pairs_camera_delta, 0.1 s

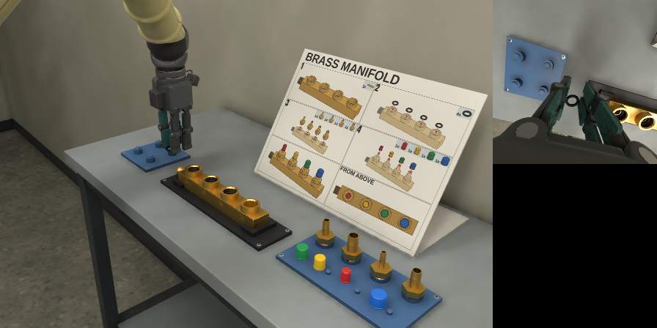R -159 -52 1139, 1 88 47, 64 35 -68, 24. Camera 537, 0 -89 -45

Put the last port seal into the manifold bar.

position x=+34 y=+15 z=-40 rotation rx=-0.4 ry=+0.0 rz=-0.1 grip=-3
